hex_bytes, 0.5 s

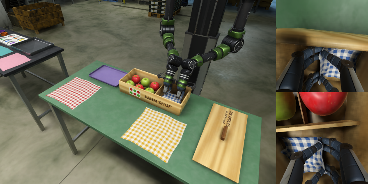R 204 738 880, 1 100 1, 53 -1 85, 0, tips 0 -7 142, 12 8 145, -12 8 145. L 284 737 830, 1 100 1, -53 2 -85, 0, tips 0 6 141, 12 -7 144, -12 -8 144. Base. Camera 772, 0 64 77, 100 0 0

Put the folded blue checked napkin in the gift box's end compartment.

7FD86C810800800800FFC8007A683480084881C8008488208017A2815800800800FF080085383E8007B48268007B7827800800800
